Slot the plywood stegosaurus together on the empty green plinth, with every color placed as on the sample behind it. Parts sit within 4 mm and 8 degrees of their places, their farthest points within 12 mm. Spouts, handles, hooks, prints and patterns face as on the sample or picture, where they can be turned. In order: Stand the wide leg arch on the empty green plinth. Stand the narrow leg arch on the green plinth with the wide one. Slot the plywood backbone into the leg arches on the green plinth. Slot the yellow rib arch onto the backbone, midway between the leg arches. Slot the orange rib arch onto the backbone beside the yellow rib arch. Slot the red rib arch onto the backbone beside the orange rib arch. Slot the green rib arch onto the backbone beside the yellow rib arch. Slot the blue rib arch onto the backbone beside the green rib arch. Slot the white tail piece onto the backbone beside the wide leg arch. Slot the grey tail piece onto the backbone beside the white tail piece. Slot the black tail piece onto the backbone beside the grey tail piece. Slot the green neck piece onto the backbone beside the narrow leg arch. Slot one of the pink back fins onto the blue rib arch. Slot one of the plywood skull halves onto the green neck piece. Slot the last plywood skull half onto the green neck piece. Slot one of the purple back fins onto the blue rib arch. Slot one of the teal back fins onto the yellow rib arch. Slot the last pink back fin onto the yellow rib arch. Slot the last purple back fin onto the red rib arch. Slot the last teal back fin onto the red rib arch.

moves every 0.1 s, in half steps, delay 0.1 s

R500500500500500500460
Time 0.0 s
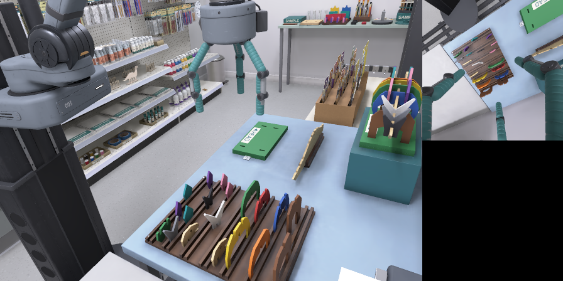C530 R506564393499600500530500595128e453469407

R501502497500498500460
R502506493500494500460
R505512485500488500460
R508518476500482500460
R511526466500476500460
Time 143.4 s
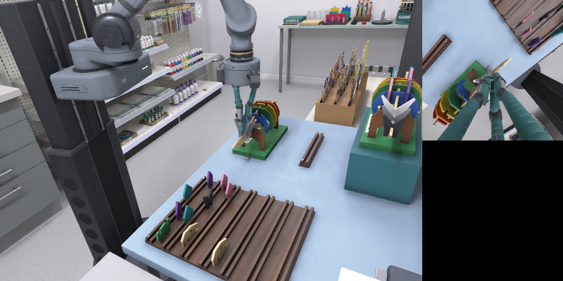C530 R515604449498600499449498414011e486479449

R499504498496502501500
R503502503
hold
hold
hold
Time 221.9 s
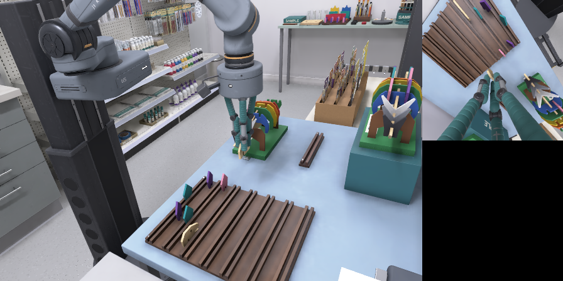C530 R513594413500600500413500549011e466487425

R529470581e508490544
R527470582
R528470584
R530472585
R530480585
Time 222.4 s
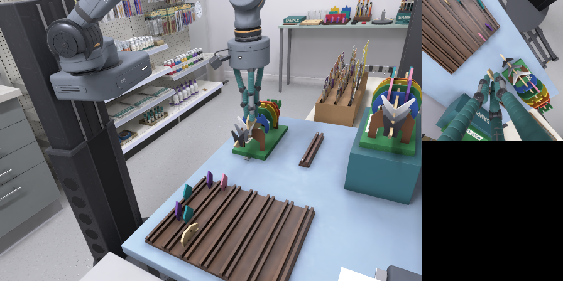C530 R521586436500600500413500550011e470483438

R532488584
R533494586
R531498587
R531500587500502500500
R531500587
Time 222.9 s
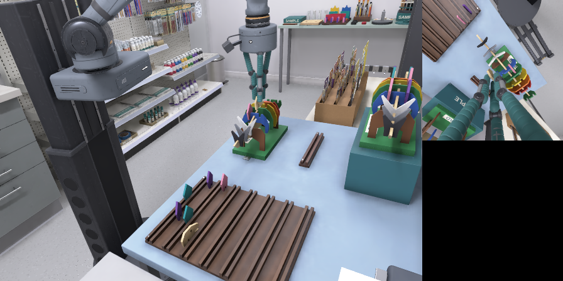C530 R530584459499600499414500550011e478484452

R531500587e525520548
R531500587
R529502587
R532506589
R533510586
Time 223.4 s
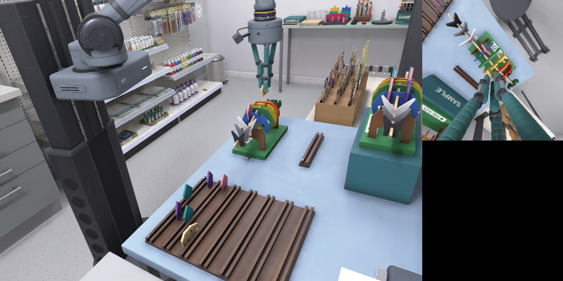C530 R538585481499600499414500551011e485489463

R530516585
R529526583501502497500
R527532577
R522538558
R514542537
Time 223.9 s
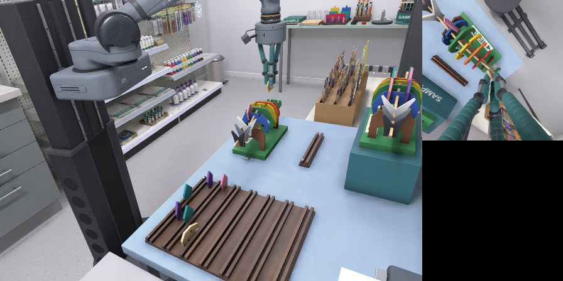C530 R546593505499600499414500551011e496499482

R506534517
R504522505
R500512500
hold
hold
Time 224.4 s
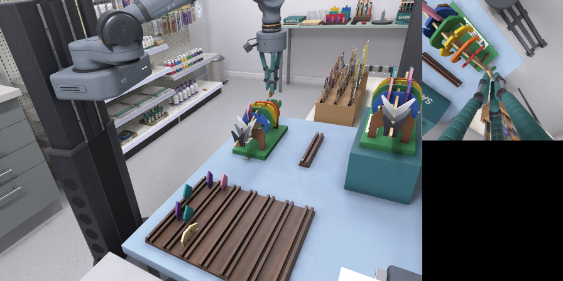C530 R547598507500600500414500551011e497503484

hold
R500504500
R499510498502500499500e500512496
R499516498e497516493
R499516498
R500514500
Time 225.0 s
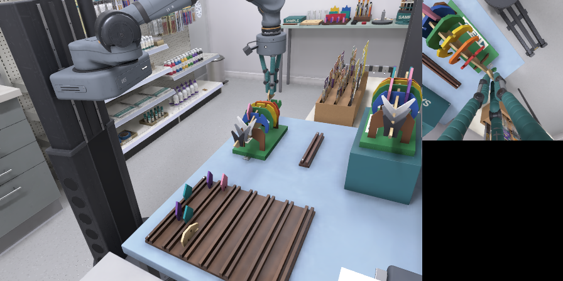C530 R547601507501600501414500551011e497505483

R501512502
R500506500
R502502499
hold
hold
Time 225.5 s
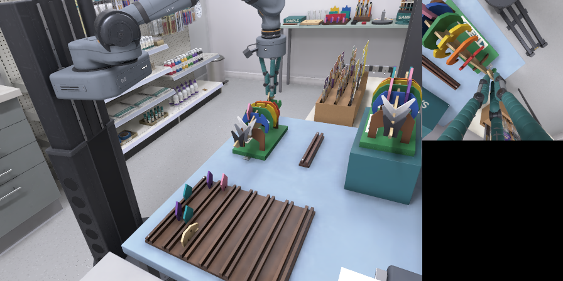C530 R547603507500600501414500551011e497506483

hold
R500502500
R500504500499500498500
R500506500
R500508500
R500508500
R500508500
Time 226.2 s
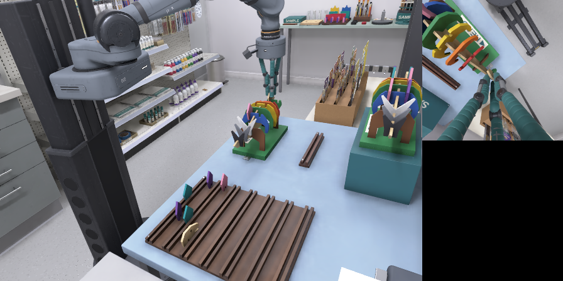C530 R547604507501600500414501551011e497507483

hold
hold
hold
R499504503495500493500
R495506504491500486500
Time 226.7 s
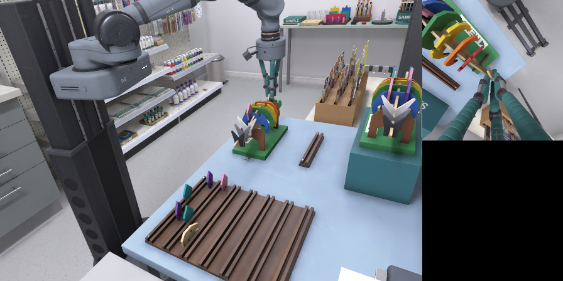C530 R547605507503600499414503551011e496507484

R493506505487500483500
R493506505488500485500
R495510504492500490500
R499512503495500493500
R501514502496500495500
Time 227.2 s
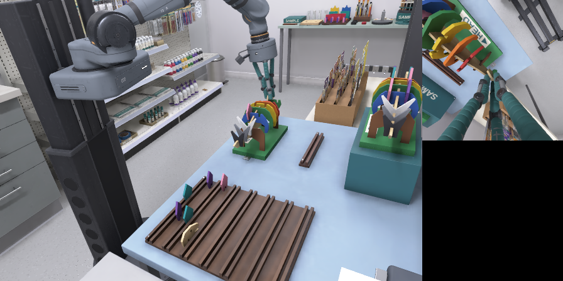C530 R546606508516598490416519550011e490506487

R500514500
R500510500499500498500
hold
hold
R503508497504500509500
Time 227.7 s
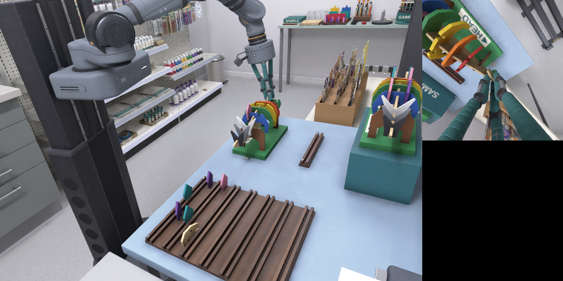C530 R545607508518598489416521550011e489507488

R504504494508500516500
R506502493511500517500
R508500493510500515500
R509498495509500518500
R507498495508500516500
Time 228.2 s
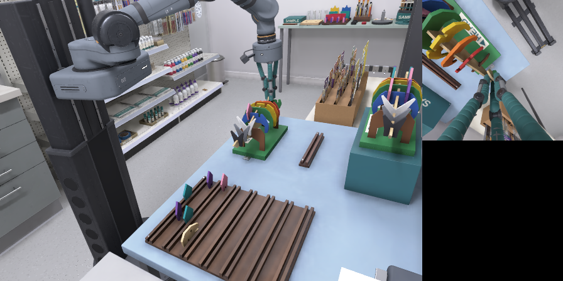C530 R547607507502600497414503551011e498508485

R504498499505500509500
R502500499503500503510
R500500500501500502507
R500500500500500500500
hold
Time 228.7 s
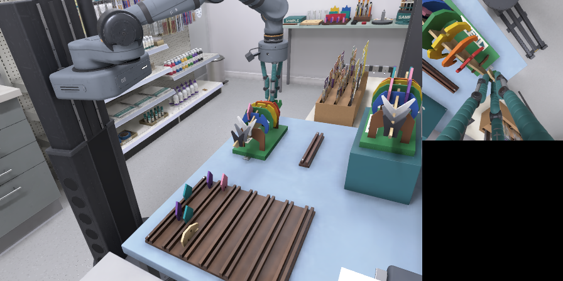C530 R547607507497600500414498551018e500509484

R500498500
R502488499
R502478499
R500462500
R495450493
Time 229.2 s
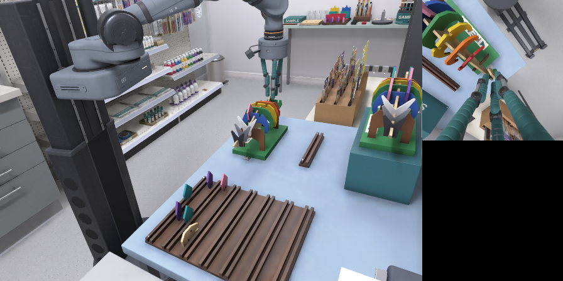C530 R547602507498600500414498551018e499505484

R481450462
R463460426500500500510
R455468410
R454474413e454466436
R455480416
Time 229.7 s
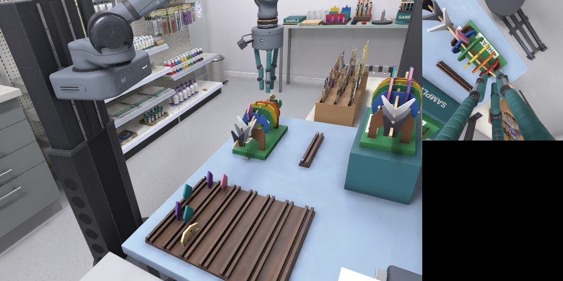C530 R538591489499600500414499551028e488493470

R457482416
R457484414
R457486414
R457498414
R457510414
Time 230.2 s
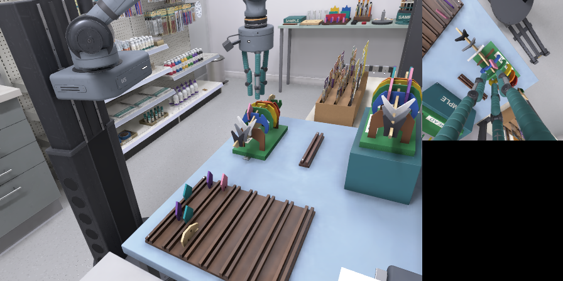C530 R526587465499600501414499551028e476485454

R457518414
R457520416
R457524416
R457524416e467502453
R457524414e469506452
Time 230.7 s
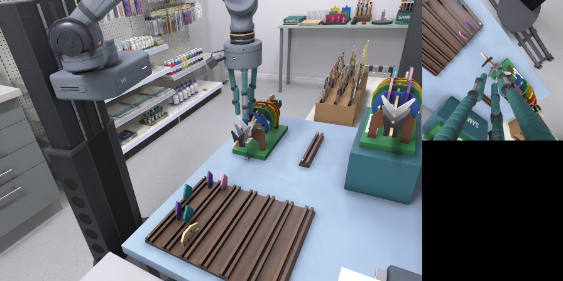C530 R514593442498600501414498551028e468484441

R457524416499502498500e471506453
R457524416e471504453
R457524416498500501500e474508454
R457524416
R457524416
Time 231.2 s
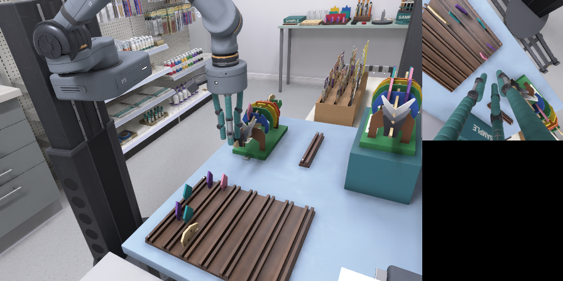C530 R501600419499600501414499551028e460486427

R457526414
R457524414
R457524416
R457524416
R457524416499500498500
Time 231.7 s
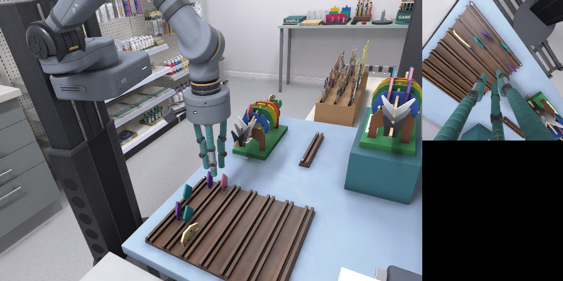C530 R489607395499600501414498551028e454490413

R457526416
R457526416e472532449
R459526419
R465526432
R473524446
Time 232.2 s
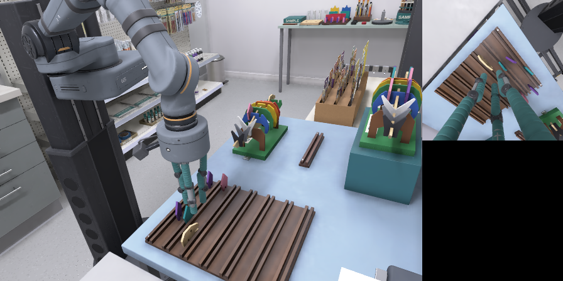C530 R478614373499600502414499551028e447498399

R482518464
R490512478
R496504489
hold
hold
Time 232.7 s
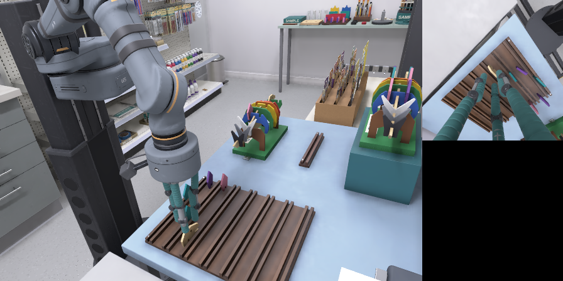C530 R475617368499600501414499551028e446500395

hold
R500508500
R500518500500502500500
R500522500
R500520500498502501500
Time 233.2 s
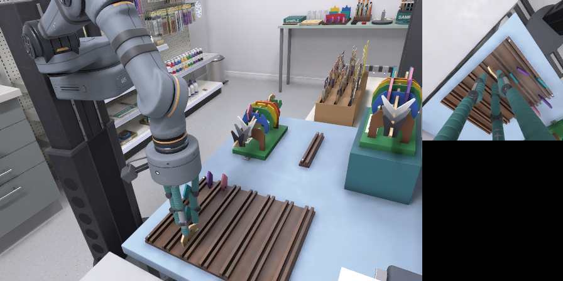C530 R475620368499600501415499552028e447503394

R500524500
R500528500
R499522498
R500514500
hold
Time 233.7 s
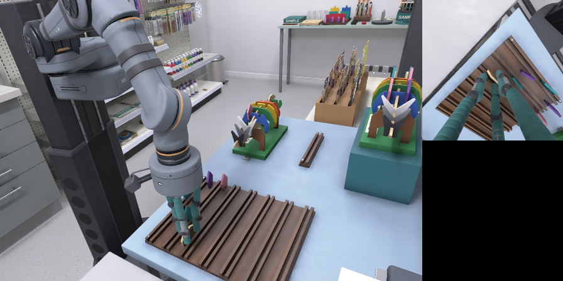C530 R475626368499600500415499553028e448506393

hold
R500500500500500500472
hold
hold
hold
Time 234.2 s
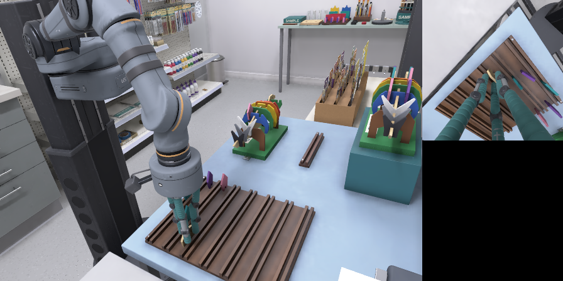C530 R475626368499600500415499553013e448507393

hold
hold
hold
hold
R500490500
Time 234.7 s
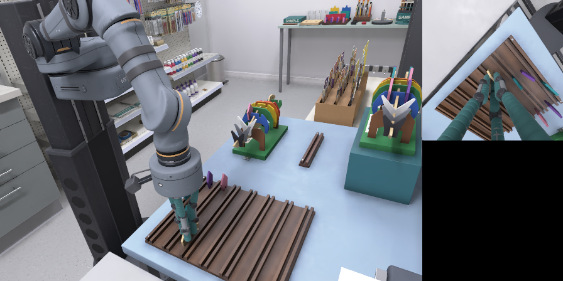C530 R475626368499600500415499553011e448507393

R500478500
R498462501
R503452507
R521448537
R541452568
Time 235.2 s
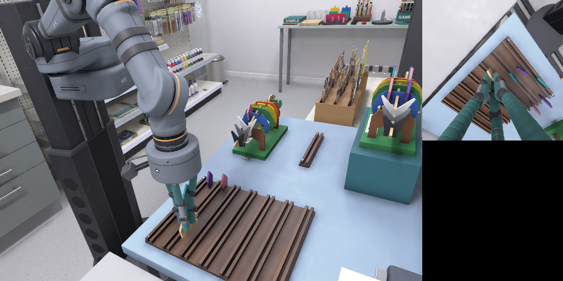C530 R476616371500600500415500553011e447498397

R548458580e521466556
R545464579503500501500
R542466576
R544466575
R544466577
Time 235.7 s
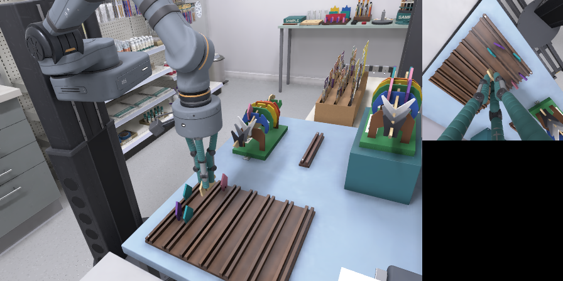C530 R489605392499600500415499553011e453489412

R545466579
R544466577
R542466576502500499500
R544466575
R544466577e516490543
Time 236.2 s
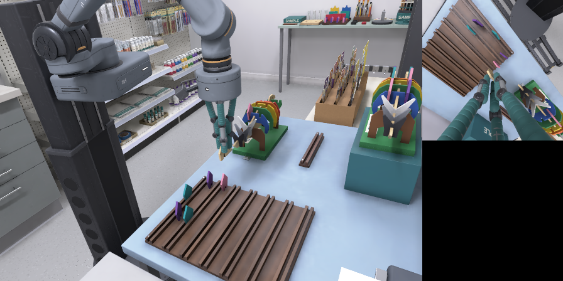C530 R501595413499600500415499553011e459483425

R544466577
R543470578
R545474579
R547476578
R548480580502500499500
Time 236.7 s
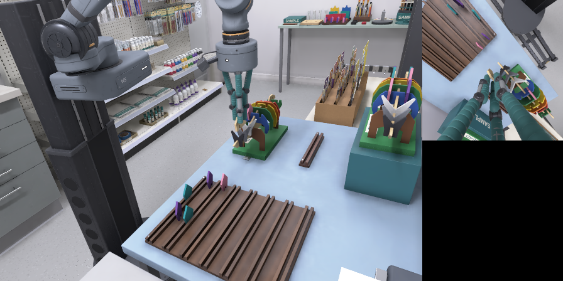C530 R514587435499600500415499553011e465481437

R546486581
R546492581
R548496580
R547500583e537522546
R547500583502498499500
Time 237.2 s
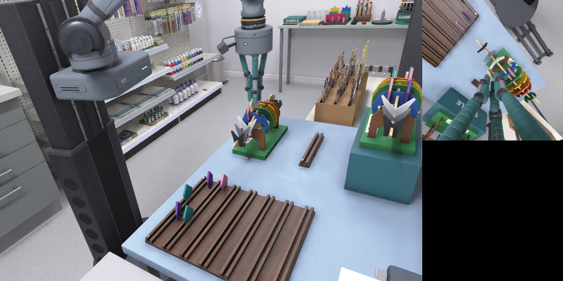C530 R527585458499600501415499553011e476484450

R547500583
R548500582
R548502582
R547502583
R546506581
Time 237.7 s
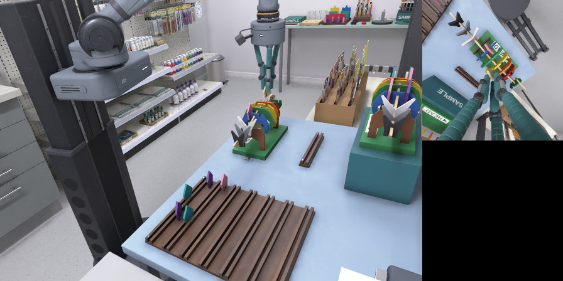C530 R540585481499600501415498552011e488490464

R548512580
R547522578
R543532574
R532538556501500497500e528546539
R520540535
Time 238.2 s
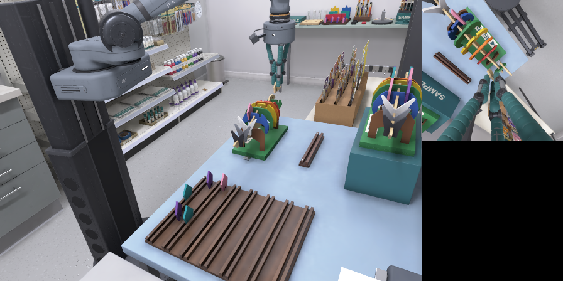C530 R552592501499600501415498552011e500501480

R510534515
R504524505
R503512501
hold
hold
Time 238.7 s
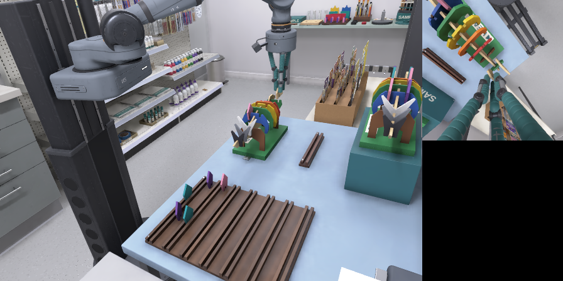C530 R554598503500600502415499552011e502506481

hold
R500504500497500499500
R502510499495498498500
R501514502
R500516500
R499514498
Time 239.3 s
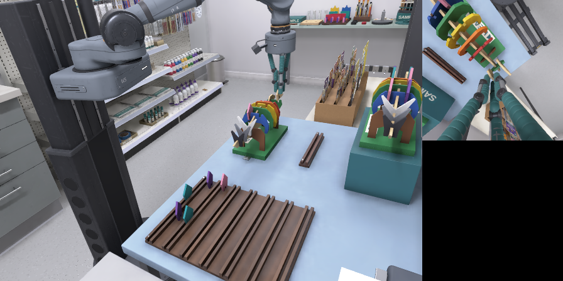C530 R554600503501600499414501551011e502507482

R499512498
hold
R502504499
hold
hold
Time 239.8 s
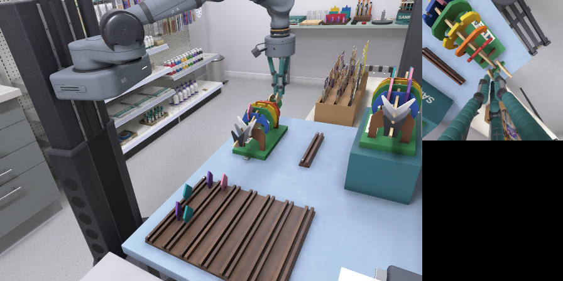C530 R554602503500600500414501551011e502508482

R502500499499500498500
hold
R500502500
hold
R500506500
R500508500
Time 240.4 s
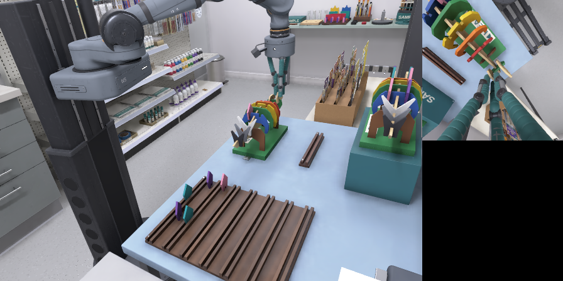C530 R554602503501600499414502552011e502508482

R500508500
R500508500
R502506499
hold
hold
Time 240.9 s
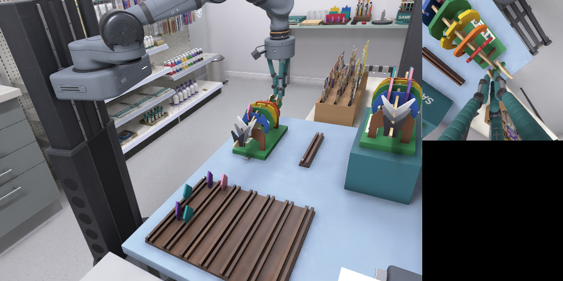C530 R554604503501600499414501552011e502509482

R504504499505500507500
R506506498508500514500
R507508497508500516500
R507508497508500514500
R507508495508500514500
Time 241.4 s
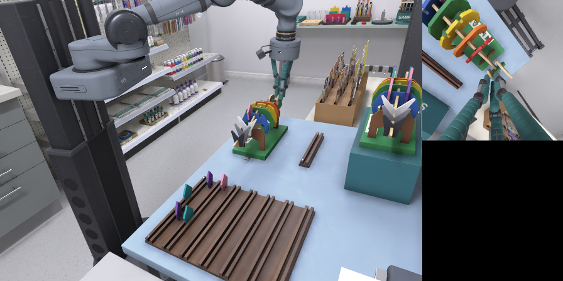C530 R555605503491599505415490551011e509513482

R506508498508500514500
R504510499504500511500
R502512499
R502512499501500502500
R499514498
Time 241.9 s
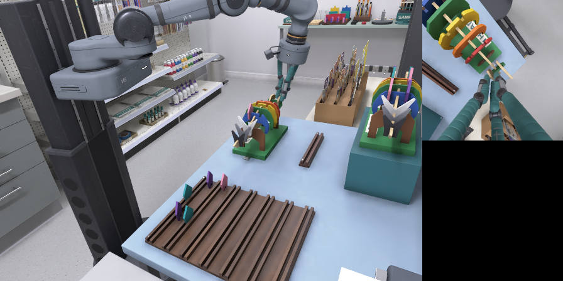C530 R555606502481598510416479551011e514519483

R499516498501500504500
R500514500
R500512500501498502500
hold
R500510500500500500500
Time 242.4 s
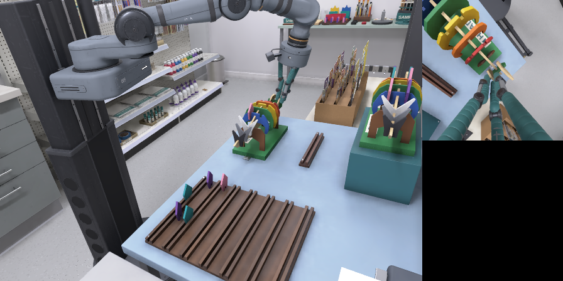C530 R555608502479597512417476550011e515521483

hold
R500508500497500499500
R498506501493500492500
R497504503490500485500
R493502505491500482500
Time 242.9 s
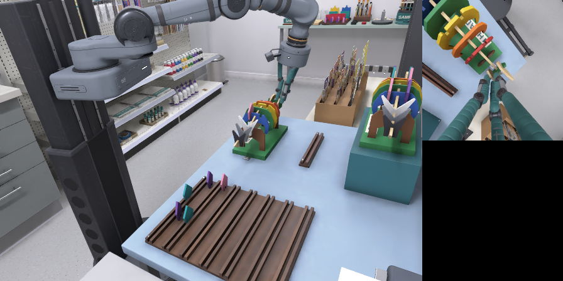C530 R555608502483598508416481551011e512517483

R491498505491500482500
R491498505489500483500
R491496505489500483500e464480505
R491496505489500483500e464484507
R493494505489500483500e465486509
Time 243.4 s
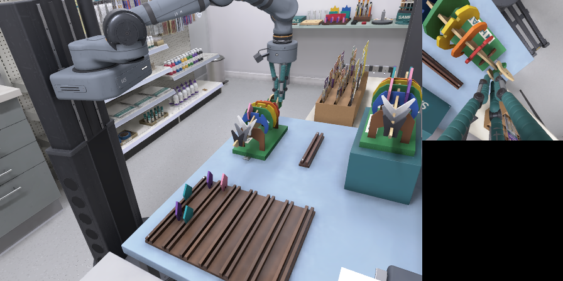C530 R554607503499600499414500552011e504511483

R495496504
R499498503
R503500501500500500500
hold
hold
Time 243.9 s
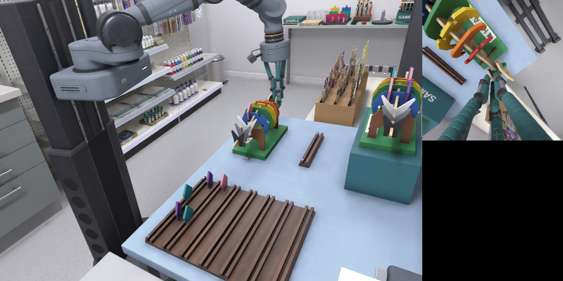C530 R553606504507600494415509551011e499509485

R502500499505500507500
R506502498510500515510
R506504498507500512507
R502502499
hold
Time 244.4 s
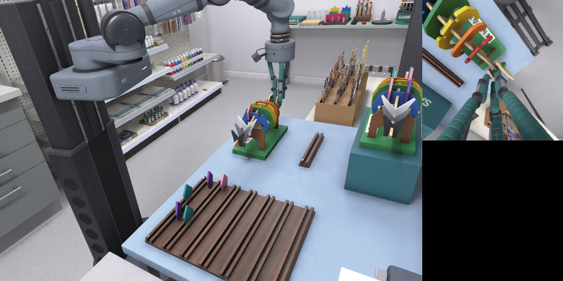C530 R554607504499600498414500552018e503511484

hold
R501492497
R504480499
R500460500
R493448494
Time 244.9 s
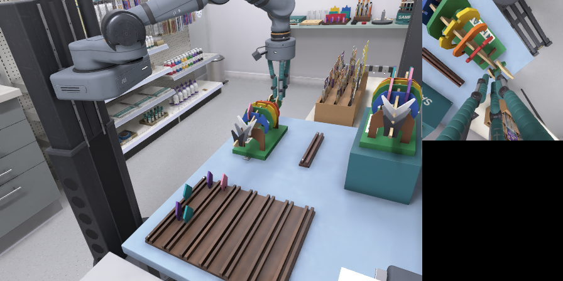C530 R554604503500600498414501552018e503509484

R473452463500498500500
R451462433500496500510
R439468418503496501500
R438474421501494502500
R441478424
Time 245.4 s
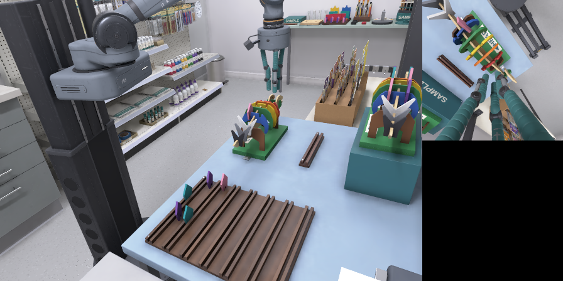C530 R543592489501600499413501549026e490493470

R444480425499496503500e444464444
R442482421501494502500e446470443
R440486420
R440498422501496504500
R443512423500494504500
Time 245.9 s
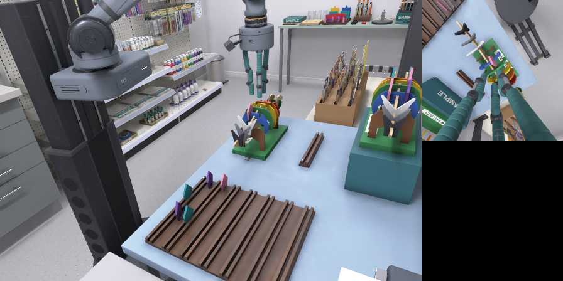C530 R526587468501600500411501545028e475484455

R443520423499496503500
R443524423500496500500
R443524423500496500500
R443524423499496503500
R444526425499494503500
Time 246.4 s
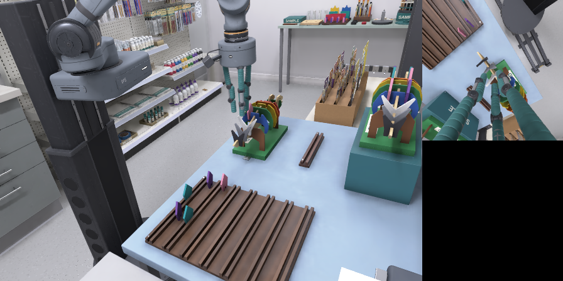C530 R510593447500600500409500541028e464481443

R444530427e469506458
R447542428500496500500e475516458
R451552433500496500500e484524459
R453560439501496502500
R456562442
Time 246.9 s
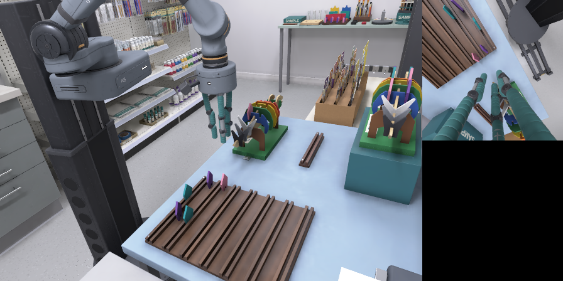C530 R496604427499600500407499537028e459486431

R464556451498498501500
R474546465
R483534479
R491522486500498500500
R497510493
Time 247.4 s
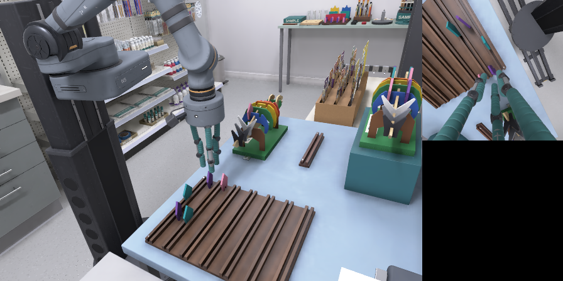C530 R488617417499600500406499535028e459493424

R499502498
hold
hold
R500498500
hold
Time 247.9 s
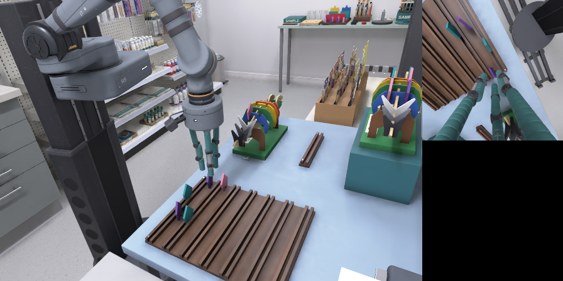C530 R488618417499600500406499534028e459493424

R499508503
R499518503
R500524500
R502524499499500498500
R502524499
